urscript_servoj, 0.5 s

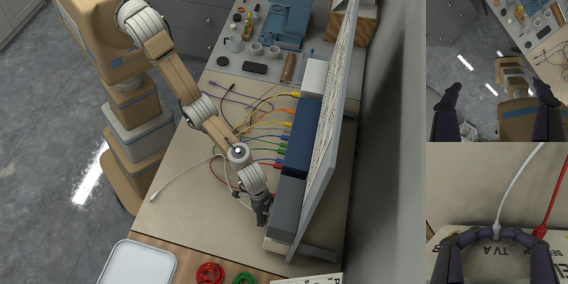R joints 12 33 89 59 10 -79 -139, 103 -780 39, 16 -21 -96, 78 62 0, 6, tips 0 -13 129, 0 10 130. L joints 160 -3 -147 73 -83 82 -140, 357 198 556, 0 0 -100, 0 -100 0, 126, tips 0 75 146, 0 -74 147. Torso joints 580. Base. Camera -298 -1099 1177, 31 48 -82, 82 -57 -3
servoj([0.2136, 0.5743, 1.5590, 1.0241, 0.1743, -1.3872, -2.4270]) # right
rq_move(243) # right
set_thumb([0.000, -0.013, 0.129]) # right
set_index([0.000, 0.010, 0.130]) # right
servoj([2.8004, -0.0533, -2.5586, 1.2680, -1.4499, 1.4242, -2.4498]) # left
rq_move(0) # left
set_thumb([0.000, 0.075, 0.146]) # left
set_index([0.000, -0.074, 0.147]) # left
set_torso([0.580])
set_base([0.000, 0.000, 0.0000])

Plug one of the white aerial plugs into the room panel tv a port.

servoj([0.2195, 0.5969, 1.5501, 0.9837, 0.1708, -1.3665, -2.4181]) # right
rq_move(255) # right
set_thumb([0.000, 0.002, 0.119]) # right
set_index([0.000, -0.014, 0.111]) # right
servoj([2.7986, -0.0579, -2.5624, 1.2646, -1.4471, 1.4276, -2.4499]) # left
